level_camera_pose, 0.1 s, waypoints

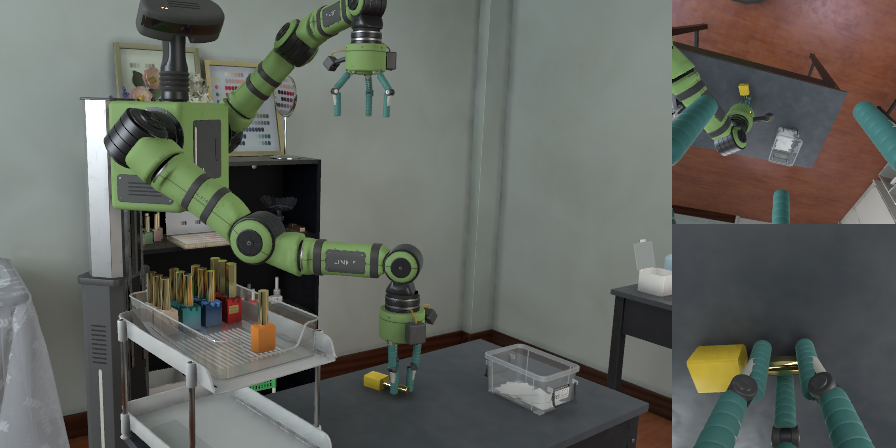R 129 503 1179, 0 100 0, 99 0 -14, 22. L 58 18 1416, 0 100 0, 21 0 98, 102. Camera 520, 0 17 99, 100 -2 0
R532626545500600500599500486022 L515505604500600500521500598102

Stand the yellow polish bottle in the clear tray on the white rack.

R532621545502600499599498486016
